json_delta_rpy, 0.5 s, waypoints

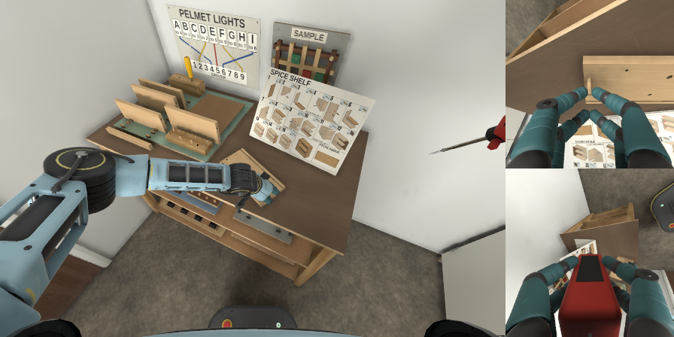R 348 -403 485, 47 0 -88, -68 64 -36, 30, tips 19 -22 130, 19 24 130, -19 26 130, -19 -25 130. L 504 -59 57, 36 -41 -84, 77 64 1, 4, tips 19 10 131, 19 -10 131, -19 -6 131, -19 6 131. Base. Head 0 52. Camera 129 -2 665, 62 0 -79, 0 -100 0

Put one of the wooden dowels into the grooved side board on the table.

{"right": {"position": {"x": -0.3, "y": 0.0, "z": 0.9}, "rotation": {"roll": 0.0, "pitch": -0.1, "yaw": 0.0}, "grip": 0.14, "thumb": {"thumb_x": -1.0, "thumb_y": 35.0, "thumb_z": -17.9}, "index": {"index_x": 2.0, "index_y": -52.0, "index_z": -41.0}, "middle": {"middle_x": 2.0, "middle_y": -54.0, "middle_z": -46.0}, "ring": {"ring_x": 2.0, "ring_y": 53.0, "ring_z": -49.0}}, "left": {"position": {"x": 0.0, "y": 0.0, "z": -1.6}, "grip": 0.00, "thumb": {"thumb_x": 0.0, "thumb_y": -4.1, "thumb_z": -1.6}, "index": {"index_x": -1.0, "index_y": 7.3, "index_z": -3.0}, "middle": {"middle_x": 0.0, "middle_y": 3.3, "middle_z": -1.3}, "ring": {"ring_x": 0.0, "ring_y": -3.3, "ring_z": -1.3}}, "head": {"pan": -0.2, "tilt": 0.0}}
